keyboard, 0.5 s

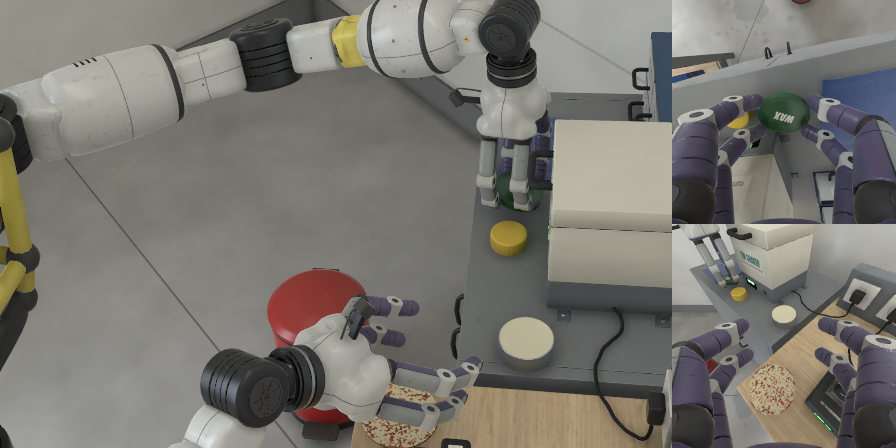R 19 1195 947, 70 50 51, 59 0 -81, 113, tips 29 -70 235, 29 69 235, -29 70 234, -29 -70 234. L 205 1299 1409, 5 100 -7, 38 5 92, 70, tips 30 48 233, 29 -47 233, -29 -43 233, -29 44 233. Camera 1353, -7 69 72, 100 10 0

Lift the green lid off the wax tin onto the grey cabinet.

L> d8 f23 w5 j1 x15
